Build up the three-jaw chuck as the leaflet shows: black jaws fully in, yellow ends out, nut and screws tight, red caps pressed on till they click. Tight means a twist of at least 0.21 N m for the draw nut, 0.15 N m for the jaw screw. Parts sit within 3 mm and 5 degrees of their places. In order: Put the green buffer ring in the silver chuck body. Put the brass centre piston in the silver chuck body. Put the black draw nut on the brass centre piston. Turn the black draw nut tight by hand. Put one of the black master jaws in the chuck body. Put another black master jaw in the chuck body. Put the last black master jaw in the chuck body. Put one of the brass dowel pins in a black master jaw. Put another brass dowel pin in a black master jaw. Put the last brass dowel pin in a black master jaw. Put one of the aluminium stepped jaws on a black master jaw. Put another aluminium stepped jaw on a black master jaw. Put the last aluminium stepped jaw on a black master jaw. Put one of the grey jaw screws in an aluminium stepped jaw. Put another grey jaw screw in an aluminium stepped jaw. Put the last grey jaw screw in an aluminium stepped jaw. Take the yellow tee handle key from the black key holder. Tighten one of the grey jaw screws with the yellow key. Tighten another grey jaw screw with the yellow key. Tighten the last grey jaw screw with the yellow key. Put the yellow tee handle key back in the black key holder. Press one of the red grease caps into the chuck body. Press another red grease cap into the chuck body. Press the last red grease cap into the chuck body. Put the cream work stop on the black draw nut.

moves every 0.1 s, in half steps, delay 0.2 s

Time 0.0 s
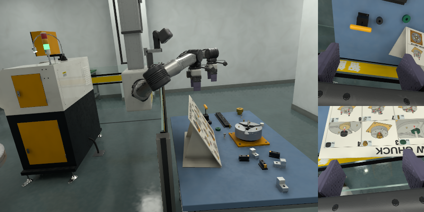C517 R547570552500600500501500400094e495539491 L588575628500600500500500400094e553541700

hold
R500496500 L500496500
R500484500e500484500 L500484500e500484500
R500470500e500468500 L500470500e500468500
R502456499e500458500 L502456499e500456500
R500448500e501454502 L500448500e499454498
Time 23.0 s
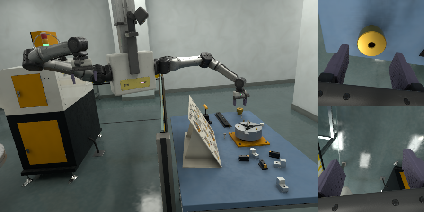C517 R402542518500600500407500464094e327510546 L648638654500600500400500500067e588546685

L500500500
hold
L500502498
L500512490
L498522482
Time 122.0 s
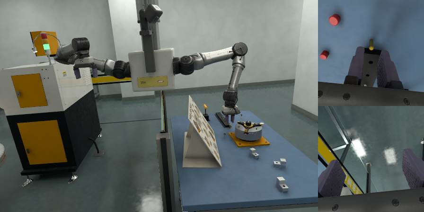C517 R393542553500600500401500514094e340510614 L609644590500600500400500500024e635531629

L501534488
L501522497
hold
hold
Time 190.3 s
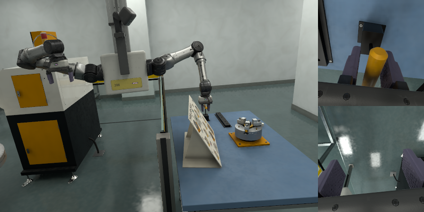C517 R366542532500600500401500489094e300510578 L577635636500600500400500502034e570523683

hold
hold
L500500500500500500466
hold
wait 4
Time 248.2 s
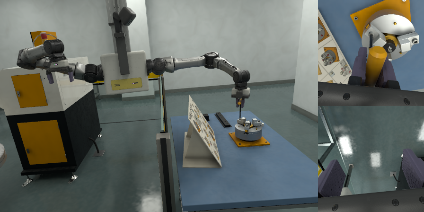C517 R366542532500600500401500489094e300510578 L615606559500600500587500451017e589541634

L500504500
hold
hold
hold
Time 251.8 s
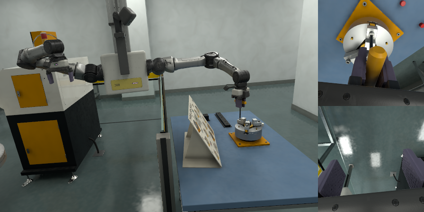C517 R366542532500600500401500489094e300510578 L615606558500600499582500558017e589541634

L502500500500382502500
L502498500500378502500
L500498500500380500500
L500500500502380500500
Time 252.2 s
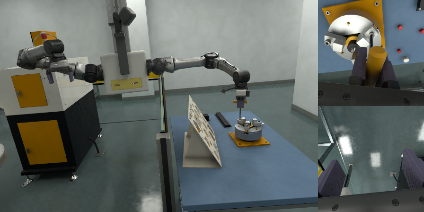C517 R366542532500600500401500489094e300510578 L615606558500600500513500599017e589541634

L500500500502380500500
L500500500500378500500
L500500502500378500500
L500500502500378500500
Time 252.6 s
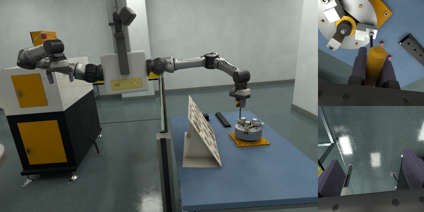C517 R366542532500600500401500489094e300510578 L615606558500600500431500573017e589542634

L500500500500378500500
L500500500500380500500
L500500500500380500500
L500498500500378500500
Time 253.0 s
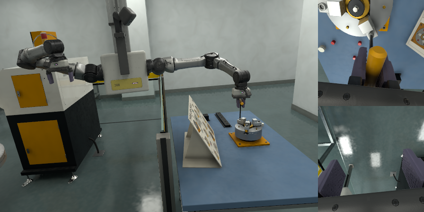C517 R366542532500600500401500489094e300510578 L615606558500600501400500503017e589541634

L500498500500378500500
L500500502500380500500
L500500502498378500500
L498500500498378500500
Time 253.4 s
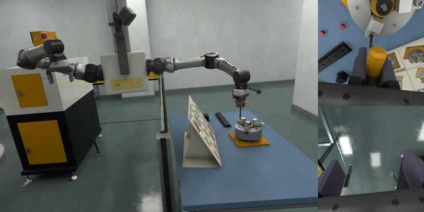C517 R366542532500600500401500489094e300510578 L615606558500600501435500424017e589541634

L498500500500378500500
L500500498500380500500
L500500498500380500500
Re500500500 L500500500500382500500e500508502
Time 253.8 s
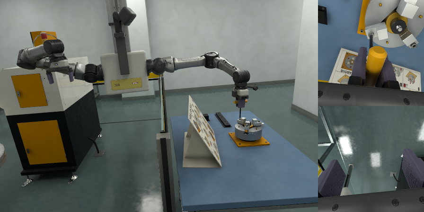C517 R366542532500600500401500489094e300510578 L615606559500600500518500402017e589541634

L500500500500402500500
L500498498500430500500
L500504500500462500500
L500506500
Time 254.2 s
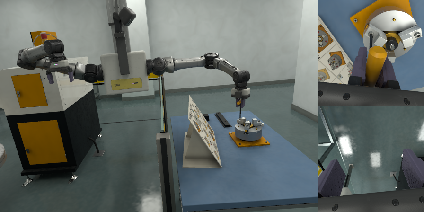C517 R366542532500600500401500489094e300510578 L615606558500600500581500442017e589542634

L500506500500498500500
L500506500
hold
hold
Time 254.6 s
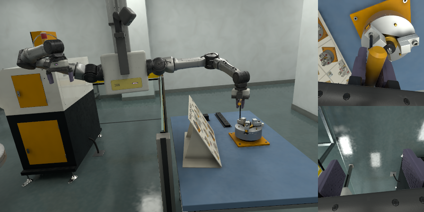C517 R366542532500600500401500489094e300510578 L615607559500600500587500451017e589542634

hold
L500500500500524500500
L500500500500552500500
L500500500500582500500
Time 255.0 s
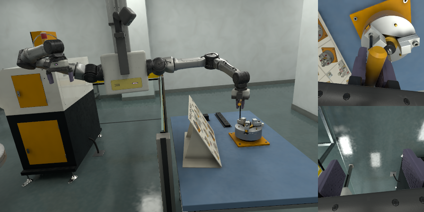C517 R366542532500600500401500489094e300510578 L615608559500600500586500450017e589542634

L500498500500602500500
L502498500500614500500
L502500500500616500500
L500500500500616500500
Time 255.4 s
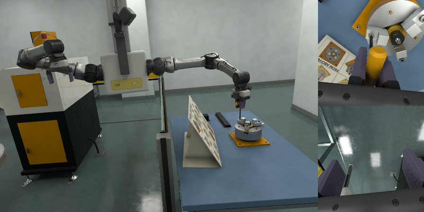C517 R366542532500600500401500489094e300510578 L615608559500600500529500404017e589542634

L500500500500616500500
L500500498500618500500
L501500498500618500500
L501500498500616500500
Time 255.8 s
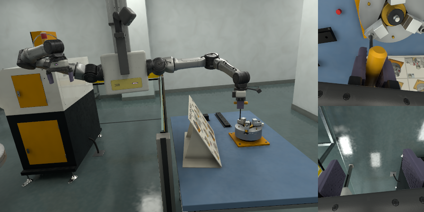C517 R366542532500600500401500489094e300510578 L615608559500600500456500410017e589542634

L501500498500616500500
L500500498498618500500
L500500498498618500500
L500500498498618500500
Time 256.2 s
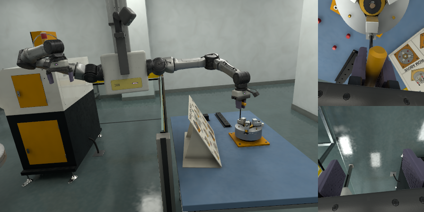C517 R366542532500600500401500489094e300510578 L615608559500600501403500474017e589543633

L501500498500616500500
L500500498500616500500
L500500498498618500500
L500500498498618500500
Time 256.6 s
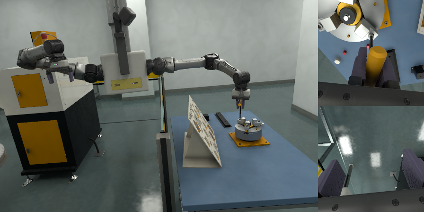C517 R366542532500600500401500489094e300510578 L615608558500600501424499565017e589543633

L500500498498616500500
L500500498498616500500
L500500498498618500500
L498500499500618500500
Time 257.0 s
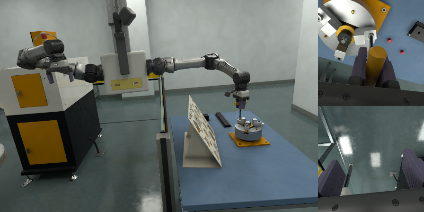C517 R366542532500600500401500489094e300510578 L615608558500600500489500599017e589543633

L498500499500614498500
L500500500498592500500
L500500500498568500500
L500500500498540500500
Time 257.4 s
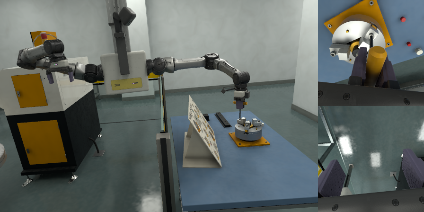C517 R366542532500600500401500489094e300510578 L615608558501600500566499576017e589543633

hold
L500500500500506498500
hold
hold
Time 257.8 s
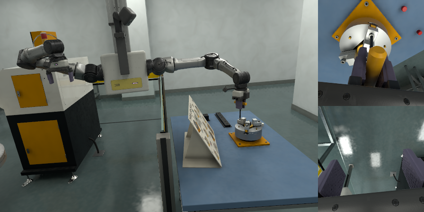C517 R366542532500600500401500489094e300510578 L615608558500600500581500559017e589542634

L500500498500492500500
L500496498500480498500
L500474498500482498500
L501450498500486500500
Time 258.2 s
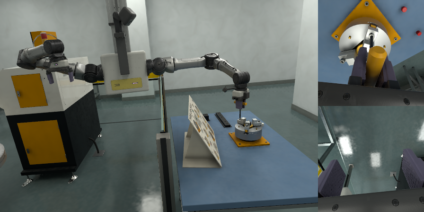C517 R366542532500600500401500489094e300510578 L615608558500600500579500562017e589542634

L501448496500476502500
L501462494500458502500
L500482490500440500500
L501494485500428500500
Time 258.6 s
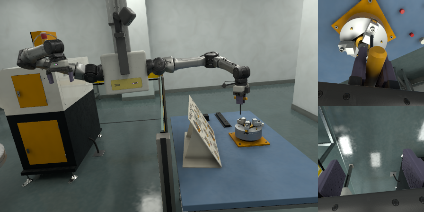C517 R366542532500600500401500489094e300510578 L615599557500600500567500574017e589541634

L500500484500422500500
L500500484500420500500
L500500484500420500500
L500500484500420500500
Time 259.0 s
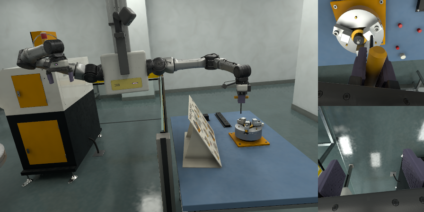C517 R366542532500600500401500489094e300510578 L615598554501600500513500599017e589545632

L500500484500420500500
L501500485500420500500
L501500485500420500500
L498500484500420500500
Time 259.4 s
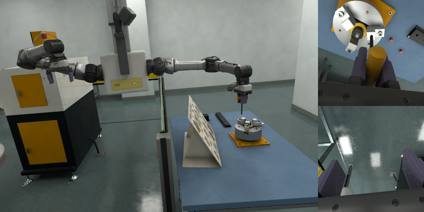C517 R366542532500600500401500489094e300510578 L615598551500600500462500592017e589548629

L500500484500420500500e498514484
L500500484500420500500e498510484
L501498485500420500500
L500500484500420500500
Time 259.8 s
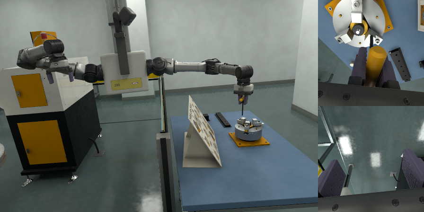C517 R366541532500600500401500489094e300510578 L615598548500600500417500556017e589552626

L500500484500420500500
L500500484500420500500
L501498485500420500500
L501498485500422500500
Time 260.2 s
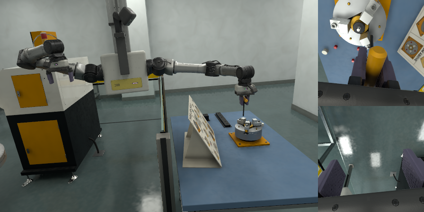C517 R366542532500600500401500489094e300510578 L615598544500600500400500492017e588556621

L498500484500420500500
L498500484500420500500
L500500484500420500500
L500500484500420500500
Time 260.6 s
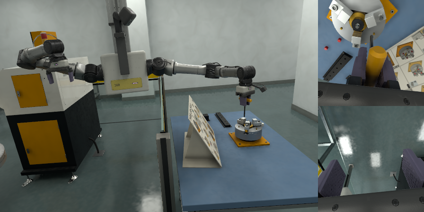C517 R366542532500600500401500489094e300510578 L615598541500600500421500439017e587559617

L500500484500420500500
L501498485500420500500
L501498485500422500500
L500500484500420500500
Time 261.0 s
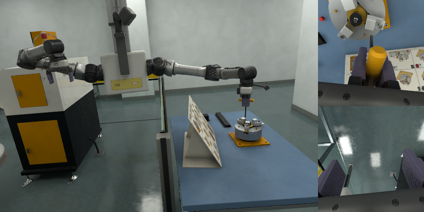C517 R366542532500600500401500489094e300510578 L615597537500600500469500405017e586562613

L500500484500420500500
L500500484500422500500
L501500485500428498500e497500486
L499502488500440498500e497502488
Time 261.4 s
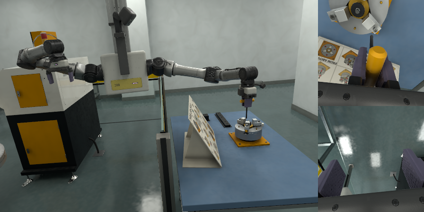C517 R366542532500600500401500489094e300510578 L615597534499600500519500402017e585564610

L501514494500460500500e497508495
L499528496500478500500
L500522498500490500500
hold
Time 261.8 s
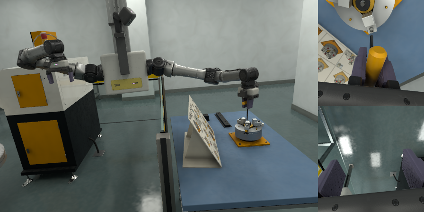C517 R366542532500600500401500489094e300510578 L615599532500600500554500416017e584565607

hold
hold
L500512502
L500524502
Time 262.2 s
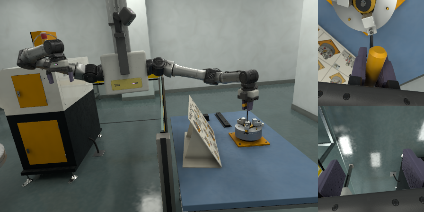C517 R366542532500600500401500489094e300510578 L615601532500600500557500418017e584566607

L500526500
L500518500
L500510500
hold
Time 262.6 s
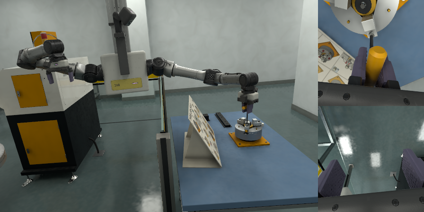C517 R366542532500600500401500489094e300510578 L615606532500600500557500418017e584567607

hold
L502500500500524500500
L502500500500552500500
L502498500500582500500
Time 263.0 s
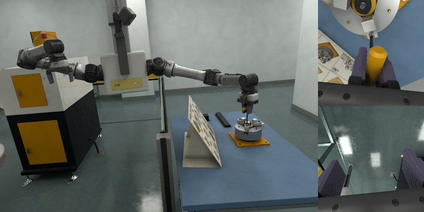C517 R366542532500600500401500489094e300510578 L615607532500600500555500417017e584568607

L502498501500604500500
L502498501500616500500
L502498500500620500500
L502498500500620498500
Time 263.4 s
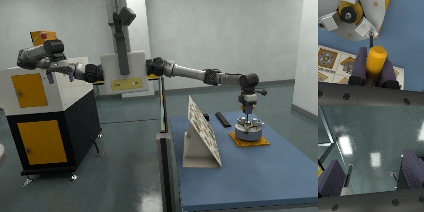C517 R366542532500600500401500489094e300510578 L615607532499600500483500401017e584567607

L502500500500620498500
L502500500500618500500
L502498500500618500500e502488501
L501498498500618500500
